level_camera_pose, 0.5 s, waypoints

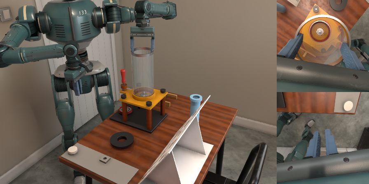R -297 554 1045, 0 100 0, -28 0 -96, 12. L 4 422 1191, -4 96 -26, -99 0 16, 84. Base. Camera 818, -2 47 88, 100 4 0
R426639511500600500472500404012 L501606548496596474401500516084 B500500500

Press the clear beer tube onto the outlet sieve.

L501610548496596474401500516093
